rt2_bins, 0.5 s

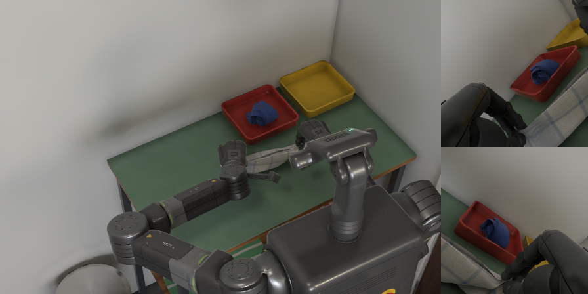R 496 -212 68, 42 -3 -91, 90 -5 43, 0, tips 15 37 124, 24 48 125, 6 48 125, -10 43 56, -22 42 51. L 518 -19 68, 38 -18 -91, -82 39 -42, 0, tips 15 -38 123, 23 -51 125, 6 -50 124, -10 -43 56, -22 -42 51. Base. Camera -581 574 1588, 58 -29 -76, -45 -89 -1

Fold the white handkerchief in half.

0 88 133 100 127 123 128 255 128 128 128 128 128 128 128 128 128 128 128 128 128 128 128 88 133 101 125 123 128 255 128 128 128 128 128 128 128 128 128 128 128 128 128 128 128 128 128 128
